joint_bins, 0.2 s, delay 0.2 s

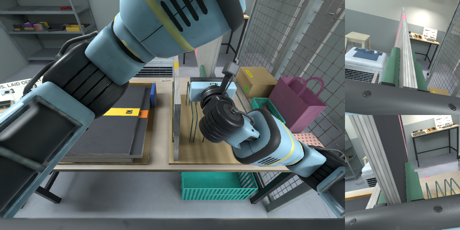R joints 64 27 -61 126 -23 -84 -115, 533 -102 453, 100 0 6, 0 -100 0, 10. L joints 106 -16 -50 83 -9 -97 -130, 514 -103 742, 100 0 6, 0 -100 -1, 10. Torso joints 506. Base. Head 0 45. Camera 111 0 674, 71 0 -70, 0 -100 0

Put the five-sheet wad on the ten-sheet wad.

128 127 128 127 128 128 128 0 128 129 128 129 128 128 128 0 128 127 134 128 128 128
